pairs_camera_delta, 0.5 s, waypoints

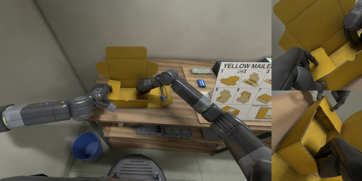R 44 13 707, -4 38 92, -99 -11 0, 0, tips 16 41 124, 19 54 126, 5 51 124, -13 50 120, -27 52 109. L -141 31 611, 11 34 93, -13 94 -33, 31, tips 15 -16 125, 16 -80 126, 6 -44 67, -9 -40 59, -21 -40 54. Base. Head 2 50. Camera 1401, 0 -62 -78

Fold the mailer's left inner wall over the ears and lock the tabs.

R: position x=+2 y=+13 z=+15 rotation rx=-0.9 ry=+0.9 rz=-0.9 thumb thumb_x=+2 thumb_y=+21 thumb_z=-9 index index_x=+1 index_y=-15 index_z=-6 middle middle_x=+0 middle_y=-3 middle_z=-1 ring ring_x=+1 ring_y=+0 ring_z=+0 little little_x=+0 little_y=+0 little_z=+0 | L: position x=+2 y=+2 z=+10 rotation rx=-8.6 ry=-3.1 rz=+5.1 grip=-22 thumb thumb_x=+0 thumb_y=-7 thumb_z=-1 index index_x=-1 index_y=+7 index_z=-1 middle middle_x=+0 middle_y=-1 middle_z=-3 ring ring_x=-1 ring_y=-2 ring_z=-3 little little_x=+0 little_y=-1 little_z=-3
